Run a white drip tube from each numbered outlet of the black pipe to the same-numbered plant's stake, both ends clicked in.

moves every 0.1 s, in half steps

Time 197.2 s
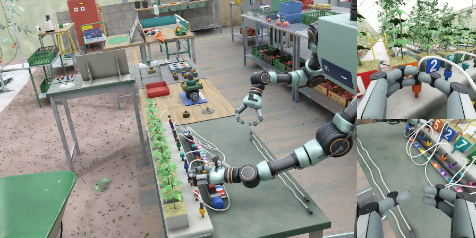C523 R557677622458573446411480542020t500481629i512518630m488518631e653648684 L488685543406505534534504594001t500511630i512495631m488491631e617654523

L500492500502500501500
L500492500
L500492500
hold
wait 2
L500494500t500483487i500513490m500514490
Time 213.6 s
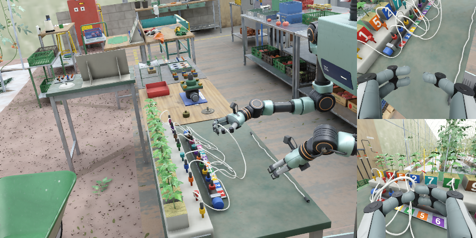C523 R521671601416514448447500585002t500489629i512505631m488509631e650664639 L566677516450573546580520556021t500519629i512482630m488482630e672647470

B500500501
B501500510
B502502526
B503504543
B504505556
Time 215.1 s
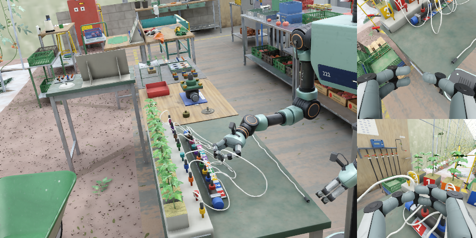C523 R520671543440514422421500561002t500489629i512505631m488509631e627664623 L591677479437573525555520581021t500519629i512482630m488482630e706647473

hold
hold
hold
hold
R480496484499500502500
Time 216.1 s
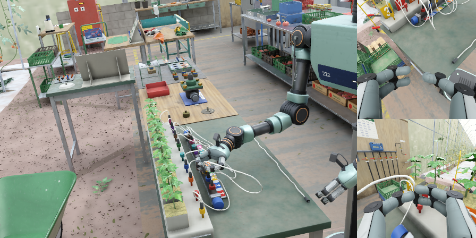C523 R500672525439507421421498561002t500489629i512505631m488509631e609662608 L591677479437573525555520581021t500519629i512482630m488482630e706647473

R449530451t500522483i500481486m500481487
R466532469t500523482i500480485m500480487
R482528484500502500500
R491522490t500520485i500482488m500482489
R497512497t500517488i500485490m500484491
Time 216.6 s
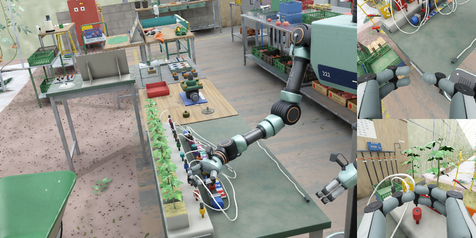C523 R493680517439506421421498561002t500489630i512505631m488510631e597657600 L591677479437573525555520581021t500519629i512482630m488482630e706647473

hold
hold
hold
hold
hold
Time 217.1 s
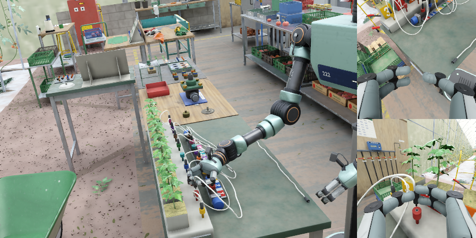C523 R492680517439506421421498562002t500489630i512505631m488509631e597657600 L591677479437573525555520581021t500519629i512482630m488482630e706647473

hold
hold
R502504501497498503500
R502510501495498505500
R501510504
R501510504
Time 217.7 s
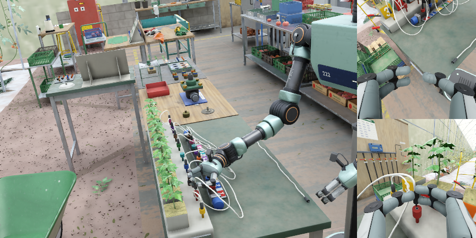C523 R492682517439503421421498561002t500489630i512505631m488509631e596656599 L591677479437573525555520581021t500519629i512482630m488482630e706647473

R501512504t500519486i500484489m500484489
R501514504t500521484i500482487m500482488
R501518504500500502500t500522482i500481486m500480486
R501524506502500500500t500523481i500480485m500479486
R501524506
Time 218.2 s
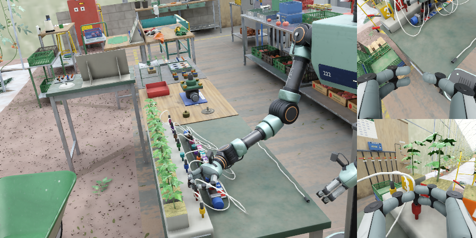C523 R492684518439504421421497561001t500489630i512505631m488509631e594656599 L592677479437573525555520581021t500519629i512482630m488482630e706647473

hold
hold
hold
hold
R504524507
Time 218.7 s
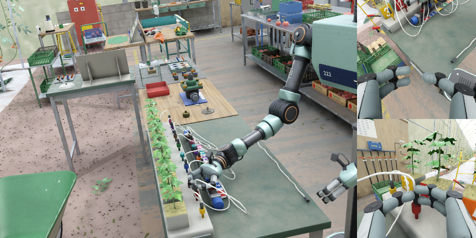C523 R492684518439505421421497561001t500489630i512505631m488509631e594656599 L592677479437573525555520581021t500519629i512482630m488482630e706647473

R506530509502500500500
R505538511
R505542511
R505542511501498498500
R506534509
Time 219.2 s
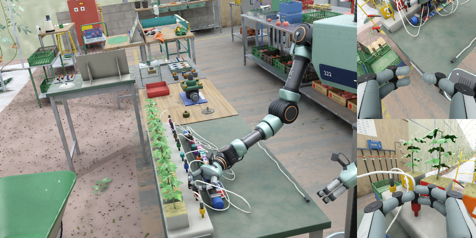C523 R492685518439505421421496561001t500488630i512505631m488509632e593655599 L592677479437573525555520581021t500519629i512482630m488482630e706647473

R504522507498500500500
R503510503494500501500
R502502501492500502500
R502496500
R502494500
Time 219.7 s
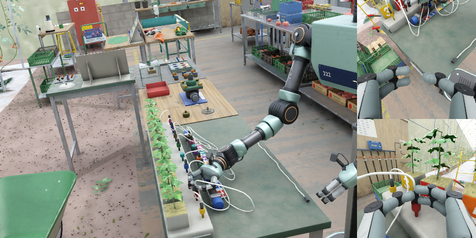C523 R492685518439505421421497561001t500488630i512505631m488509632e594656599 L591677479437573525555520581021t500519629i512482630m488482630e706648473

hold
hold
hold
R502492500
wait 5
Rt500522483i500482487m500481487
Rt500511491i500494494m500492493
Rt500498498i500508499m500504498
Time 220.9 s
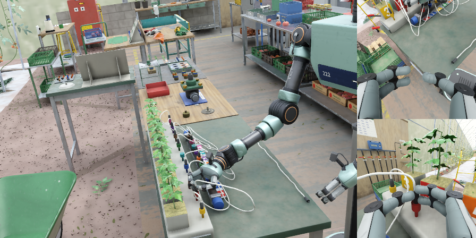C523 R492685518439505421421497561002t500488630i512506631m488509632e595656599 L591677479437573525555520581021t500519629i512482630m488482630e706647473

Rt500493500i500513500m500509499
R502494500t500492500i500513500m500510500
R505496503t500492501m500508500
R514488515t500497500i500503500m500503500
R526480531
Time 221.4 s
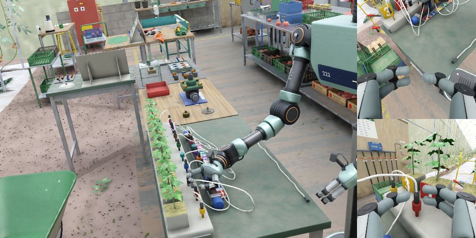C523 R494684519439504421421497561022t500480630i512519631m488519630e596657600 L591677479437573525555520581021t500519629i512482630m488482630e706647473

R546474553t500501500m500499500
R560472568498498500500
R560478568506494501500
R554482559516490498500
R557486564524486496500
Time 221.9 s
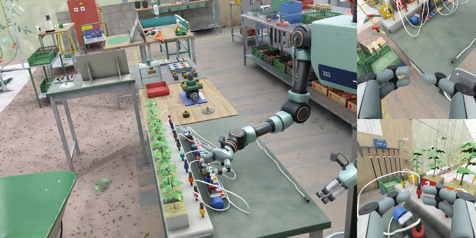C523 R508678535443511419418493557020t500481630i512518631m488518630e612663615 L591677479437573525555520581021t500519629i512482630m488482630e706647473

R566486574528484495500
R576488584530482495500
R584488589532480494500
R586490590533480494500
R584492589536480495500
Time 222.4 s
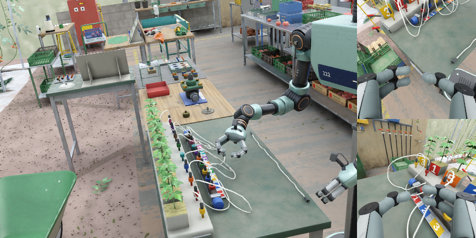C523 R530677557458538418409484539020t500481630i512518631m488518630e622661643 L591677479437573525556520581021t500519629i512482630m488482630e706647473

R583494585540476494500
R579494579543474491500
R558496560541476492500
R536498538535480493500
R519498520528484495500
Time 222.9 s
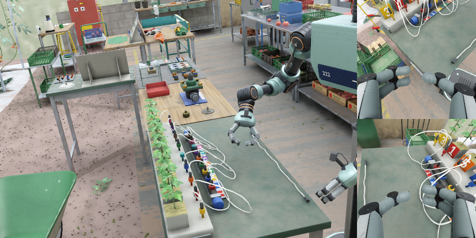C523 R546677574477568430403480513020t500481630i512518631m488518630e616646669 L591677479437573525555520581021t500519629i512482630m488482630e706647473

R510496506518488498500
R504498501508494498500
R502498501
hold
hold
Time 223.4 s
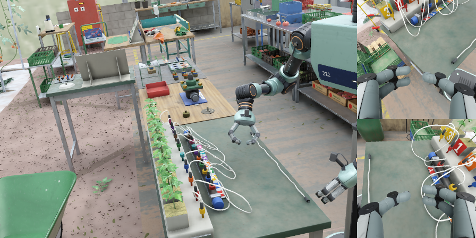C523 R546677574481572433402481508020t500481630i512518631m488518630e614647668 L591677479437573525555520581021t500519630i512482630m488482630e706647473

B500500499
B500499492
R502498500 B500496479
B500493463
B499491449
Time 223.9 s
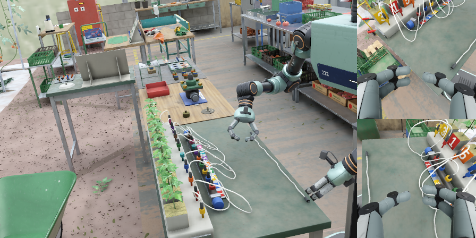C523 R546677584475572435403481516020t500481630i512518631m488518630e619647672 L583677487439573530562520576021t500519629i512482630m488482630e699647472

R499500506500500500500 B499489439
B499488432
B499488429
B499488426
B499488429
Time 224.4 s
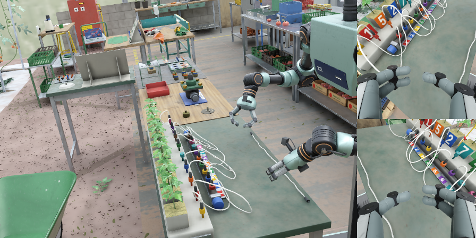C523 R551677621460572444410481540020t500481630i512518631m488518630e643647686 L562677517449573545579520558021t500519629i512482630m488482630e671647473

B500489438
B500491446
B500493460
B499495473
B500498488
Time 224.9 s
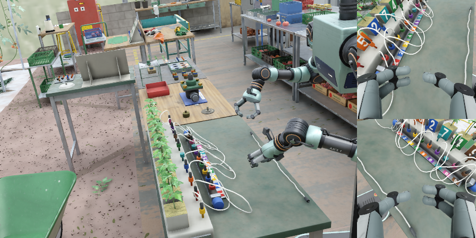C523 R559677642451572451418481553020t500481630i512518631m488518630e662647693 L553677538456573552587520545021t500519629i512482630m488482630e652647478

hold
hold
hold
hold
R502498501
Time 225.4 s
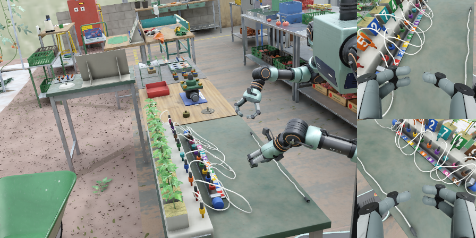C523 R559677642452572451418481553020t500481630i512518631m488518630e662647692 L553677537456573552587520545021t500519629i512482630m488482630e652647478

hold
hold
hold
R502498501507494496500 L504498499493502496500
R503500503518486491500 L510500498485504489500
R507508513528478489500 L527506491475506483500
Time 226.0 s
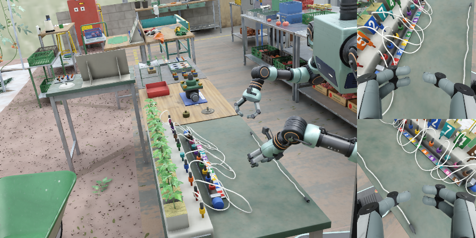C523 R559677642456576453415481548020t500481630i512518631m488518630e659649690 L554677537460577549588519543021t500519630i512482630m488482630e650650480

R514518521537472485500 L547516482468508479500
R523528534545466481500 L573528472461510475500
R529538542547464480500 L592538465458510473500
R532546546545466481500 L600546463460510473500
R532552546545468481500 L600552463461510475500
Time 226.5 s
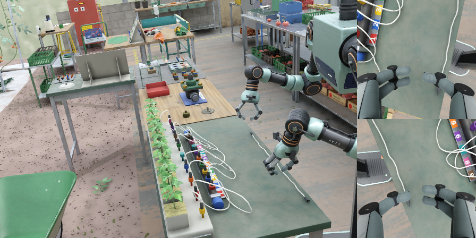C523 R565686652481595476402484514020t500481630i512518631m488518630e650657677 L573686529481596522595512530021t500519630i512482630m488482630e655655491

R527554543543468481500 L592556465463508476500
R523554534539470482500 L575554471466508478500
R516546523534476486500 L552546479470508480500
R512538516526482489500 L536538487478506485500
R509536510517490494500 L525536492485502491500
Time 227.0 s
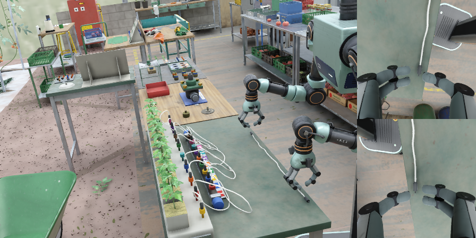C523 R570700660498600505401498486020t500481630i512518631m488518630e648663658 L591699522500600495598501521021t500519629i512482630m488482630e668659514

R506532507508496498500 L517534494
R505520503 L511522495498500499500
hold
hold
hold
hold
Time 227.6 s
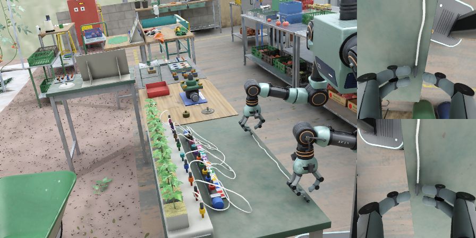C523 R571704661499600509401500484020t500481630i512518631m488518630e650663656 L593704520502600492598500521021t500519630i512482630m488482630e670659517

hold
R500498498
hold
hold
hold
R500510500500508500500 L500510498500506500500
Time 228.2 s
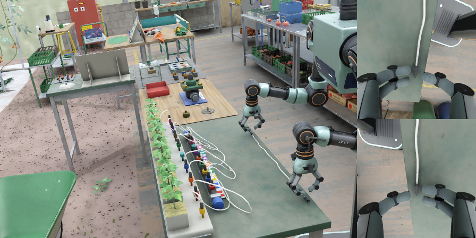C523 R571704661498600509401500484020t500481630i512518631m488518630e649663656 L593704520502600492598500521021t500519630i512482630m488482630e670659517

R498520500500516500500 L497520497500510500500
R498524499500514500500 L499524496500510500500
R500524498500508500500 L500522498500506502500
R502520500 L501520498
R502516500 L502518500
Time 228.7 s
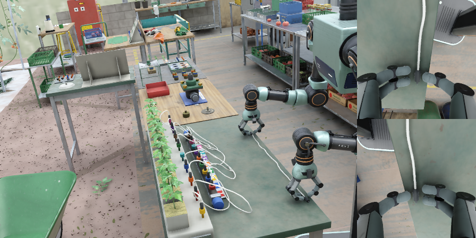C523 R570710661500600509400500493020t500481630i512518631m488518630e649664654 L592710520501600492599500515021t500519630i512482630m488482630e671658517

R502510500 L502512500
R502508500 L502506500
L502502500
hold
Li500500501
hold
Rt500504500i500497501m500496500 Lt500496500i500503501m500504500
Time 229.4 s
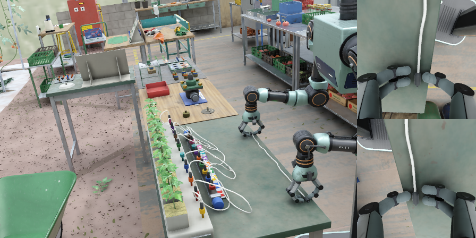C523 R570712661499600509400500493020t500481630i512517630m488518630e649664654 L592712520501600492599501515020t500519629i512482630m488482630e671658517

Rt500505500i500496501m500495500 Li500504501m500505500
Ri500496501 Lt500496500i500504501
Rt500504500i500496501m500495500 Lt500497500i500504501m500505500
Rt500503500i500496501m500495500 Lt500497500i500504501m500505500
Rt500503500i500496501m500495500 Lt500497500i500504501m500505500
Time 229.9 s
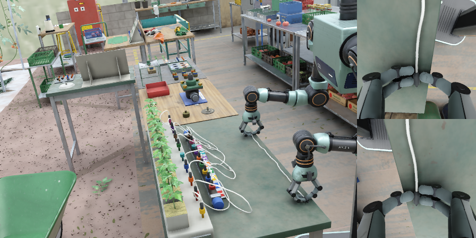C523 R570712661499600509400500493008t500487630i512511630m488512631e649664654 L592712520501600492599501515008t500514630i512488630m488488631e671658517

Rt500498500i500496501m500501500 Lt500501500i500504501m500501500
Ri500496501 Li500504501m500499500
Ri500495500 Li500505501
hold
Ri500495500 Li500505500
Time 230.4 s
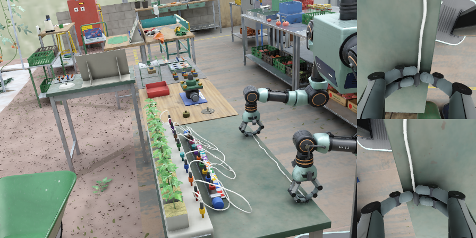C523 R570712661499600509400500493008t500484630i512506630m488513631e649664654 L592712520500600492599501515008t500516630i512493630m488488631e671658517

Rt500505498i500498499m500496498 Lt500498500i500501500m500501500
Rt500514492i500491494m500489494 Lt500489495i500506496m500508496
Rt500522485i500485489m500482489 Lt500481488i500512491m500515491
Rt500522483i500483488m500482488 Lt500477482i500518487m500519487
Rt500521485m500482489 Lt500478484m500519488
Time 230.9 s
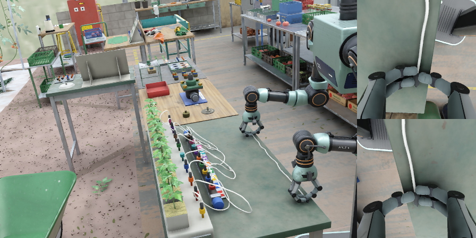C523 R570712661499600509400500493002t500489628i512506629m488510629e649664654 L592712520501600492599501515002t500511628i512494630m488490630e671658517

Ri500482488
Lt500482487i500516490m500516490
Rt500521484m500481488 Lt500483488i500516491m500516491
R502498500498502500500 L502498500t500480485i500518489m500519489
R500488500491508506500 L500488500507496504500t500479484i500519488m500519488
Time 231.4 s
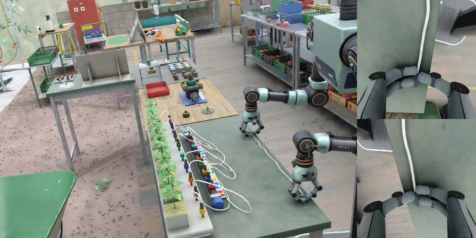C523 R570712661499600507400500495002t500489628i512506630m488510630e649664655 L593712520501600492599501515002t500511629i512494630m488490630e671658517

R496474501483514514500t500520485i500482488m500482489 L496476501515492511500i500519487
R487458497470522522500t500517488i500484490m500484491 L486460503523488517500t500481486i500517489m500517489
R474446488462528528500t500515490i500486492m500486492 L474450511530484521500t500484489i500515491m500515491
R457440478454534532500t500517489i500485491m500485492 L456442521535480524500t500483488
R441442469453536534500t500519487i500483489m500483490 L440440531539480525500t500481486i500517488m500517489
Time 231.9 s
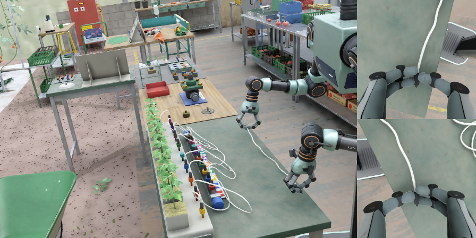C523 R562700657474595480405479522002t500489629i512506631m488510631e655658674 L585700524482597516594512531002t500511629i512494631m488490630e670651492

R425446463451536535500t500521484i500481487m500481488 L423440538539480525500t500479484i500519487m500519488
R413452456449536537500t500522483i500480486m500480487 L412442542539478525500t500478483i500520486m500520487
R404458452451536537500 L404446546540478527500
R397462449451536537500 L401448549538480528500
R393466444451538537500 L397450552538480528500
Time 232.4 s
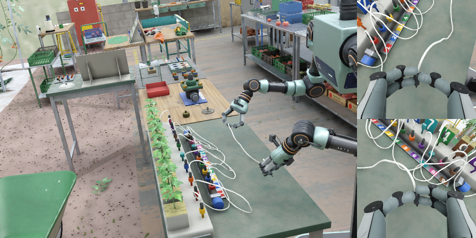C523 R536688644437566459428470563002t500489629i512506631m488510631e653658674 L559685537456580542583518553001t500511629i512495631m488490631e660650485

R391472442451538537500 L394452553540478527500t500479484i500518487m500519488
R391482442451538537500 L396458553540478527500i500519487
R396488445453536536500 L403462549538478528500t500478483i500519486m500520487
R411494450457534535500 L420470542533480525500
R428500458462530530500 L436476534528484522500
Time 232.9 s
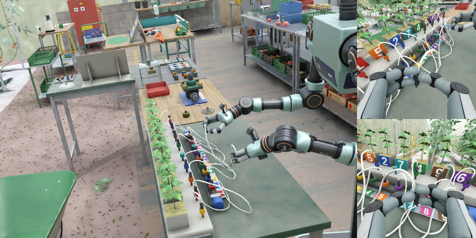C523 R509683631410524464461486591002t500489629i512506631m488510631e642664650 L533675550432550553567513573001t500511629i512495631m488490631e651661505

R449504469471524524500 L455482526523486519500t500479484i500519487m500519488
R466504480480518517500 L469488516518490514500t500482487i500516489m500516490
R476504485484514512500t500521484i500481487m500481488 L481492513515492511500t500484489i500515491m500515491
R476506487486510510500t500518487i500484489m500484490 L482494513515492511500
R469512485t500516489i500485491m500485492 L479492515522488515500
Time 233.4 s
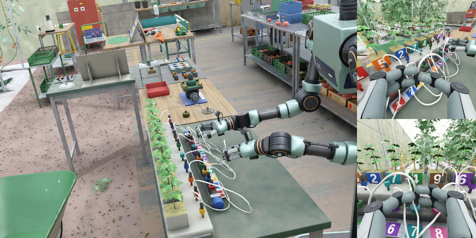C523 R499685626403506475475498597002t500489629i512506631m488510631e634663640 L525672554422532554558507581002t500511629i512495631m488490631e649663515

R463520482 L475492516528484520500
R472518488500502500500 L482496511525486519500
R486514493 L493498504517490512500
L502498500508494506500
L504498499503498503500
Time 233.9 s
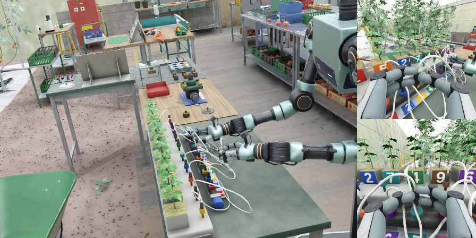C523 R494689624403506476476498597002t500489629i512506631m488510631e627661638 L521671556414514549550500587002t500511629i512495631m488490631e651664522

hold
hold
hold
R499504502500500498500 L502498501
R499510502497498497500
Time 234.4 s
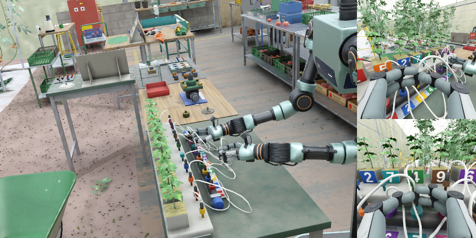C523 R494689624403507476476499597002t500489629i512506631m488510631e626661638 L521671556414514550550500587002t500511629i512495631m488490631e651664522

R499510502
R502508500
R505504495
R510500489
R509498487
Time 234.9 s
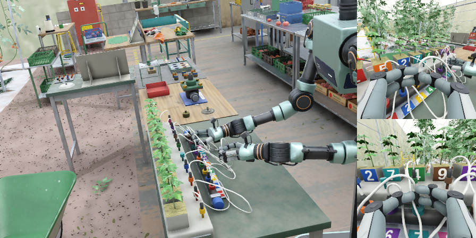C523 R494691623403507475475500597002t500489629i512506631m488510631e626661638 L521671556414514550550500587002t500511629i512495631m488490631e651664522

R510498489
hold
R502498500
R497494505
R495490512
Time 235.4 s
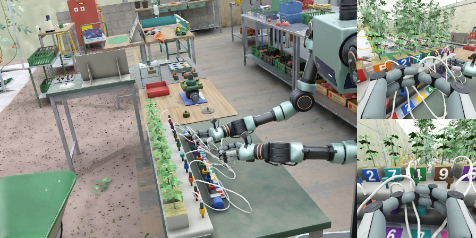C523 R494691622403507475475500597002t500489629i512506631m488510631e626661637 L521671556414514550550500587002t500511629i512494631m488490631e651664522

R495486512
R498484509
R501488504
hold
hold
hold
